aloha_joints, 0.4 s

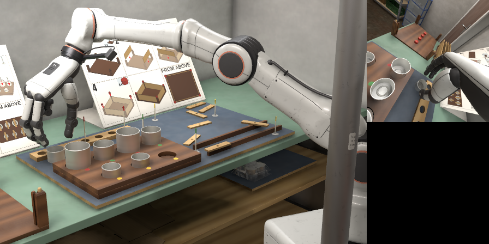R joints -44 52 36 7 93 -100, 509 611 884, 0 0 -100, -38 93 0, 53, tips 21 29 177, 34 104 178, 9 103 178, -14 57 94, -31 55 84. Torso joints 322. Base. Camera -908 773 1413, 89 -32 -34, -34 -94 -1
[-0.762, 0.916, 0.628, 0.122, 1.631, -1.742, 0.39, 0.021, 0.029, 0.177, 0.034, 0.104, 0.178, 0.009, 0.103, 0.178, -0.014, 0.057, 0.094, -0.031, 0.055, 0.084, 0.322, 0.000, 0.000, 0.000]

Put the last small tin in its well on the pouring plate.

[-0.763, 0.944, 0.606, 0.124, 1.617, -1.729, 0.39, 0.022, 0.029, 0.177, 0.034, 0.103, 0.178, 0.009, 0.103, 0.178, -0.014, 0.057, 0.094, -0.030, 0.055, 0.084, 0.322, 0.000, 0.000, 0.000]
